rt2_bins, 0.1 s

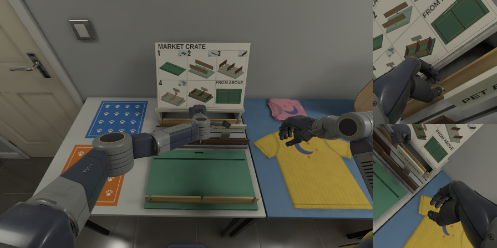R 474 -358 208, 0 0 -100, 97 24 0, 13, tips 15 33 124, 21 60 125, 4 61 125, -12 62 122, -28 63 109. L 682 -69 87, 36 0 -93, -93 0 -36, 13, tips 15 -33 124, 23 -61 125, 7 -61 125, -10 -40 66, -21 -39 59. Base. Head 0 50. Camera 111 -2 728, 64 0 -77, 0 -100 0

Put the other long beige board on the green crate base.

0 128 128 128 128 128 128 221 128 128 128 128 128 128 128 128 128 128 128 128 128 128 128 129 128 124 128 128 128 239 128 126 128 128 130 128 128 130 128 128 128 128 128 128 128 128 128 128 128 128
